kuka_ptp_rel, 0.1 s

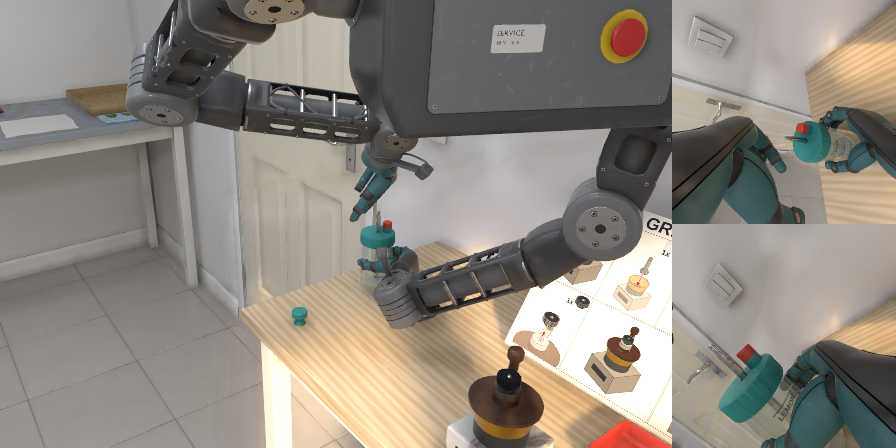R joints 1 -4 -52 54 86 66 21, 450 6 68, 90 37 -24, 39 -92 1, 59, tips 15 10 124, 20 83 125, 5 84 125, -12 85 121. L joints 57 29 -100 116 14 -88 54, 402 57 197, 14 46 -88, -84 52 14, 28, tips 15 -17 125, 15 -77 125, 6 -43 74, -10 -40 66. Torso joints 619. Base. Camera -594 312 635, 89 -19 -41, -20 -98 1

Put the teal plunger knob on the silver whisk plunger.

R: PTP_REL {A1 -0.03, A2 0.04, A3 0.01, A4 0.08, A5 0.01, A6 -0.01, A7 -0.04}
R: GRIP(43.9)
L: PTP_REL {A1 0.66, A2 6.06, A3 1.24, A4 1.88, A5 5.27, A6 7.48, A7 -3.34}
L: GRIP(27.6)
